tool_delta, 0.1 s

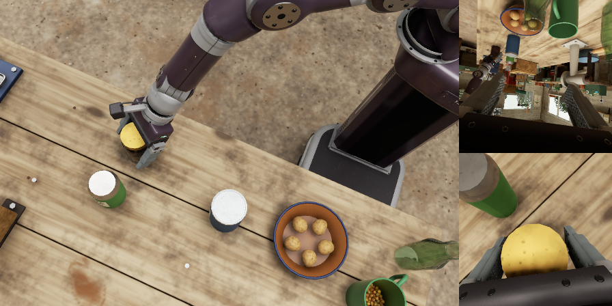R -147 839 313, -46 84 -28, -52 0 85, 86. L 506 616 62, -86 51 -5, 3 -5 -100, 94. Camera 901, 8 94 34, 100 -8 0

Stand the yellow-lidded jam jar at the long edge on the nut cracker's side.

R501500500500500500460 L500500500500500500500
